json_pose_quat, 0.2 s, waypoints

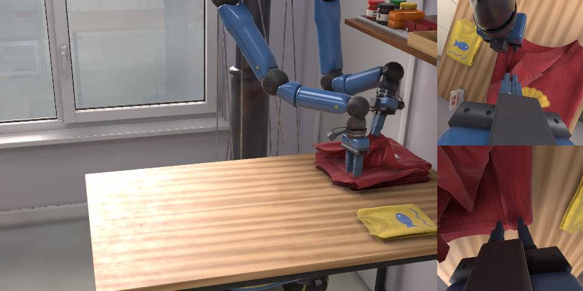R 561 54 68, 7 -1 -100, 100 -2 7, 31. L 514 164 173, 28 -45 -85, -95 -2 -31, 4. Base. Camera 2070 -1130 944, -84 38 -39, 41 91 1
{"right": {"position": [0.561, 0.054, 0.068], "rotation": [0.031, 0.714, 0.699, 0.022], "gripper": 0.031}, "left": {"position": [0.514, 0.164, 0.173], "rotation": [0.054, 0.659, -0.699, 0.271], "gripper": 0.004}, "base": [0.000, 0.000, 0.000]}

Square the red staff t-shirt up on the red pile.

{"right": {"position": [0.561, 0.057, 0.061], "rotation": [0.032, 0.699, 0.714, 0.024]}, "left": {"position": [0.514, 0.164, 0.174], "rotation": [0.054, 0.659, -0.699, 0.272], "gripper": 0.000}}
